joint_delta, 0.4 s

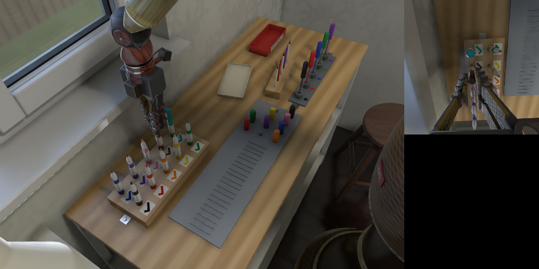R joints 4 53 13 70 0 43 -74, 751 -49 141, -1 0 -100, -94 35 1, 14. Torso joints 350. Camera 463 476 755, 19 -63 -76, -97 -23 -6

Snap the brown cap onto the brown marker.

R500500499499499502500513
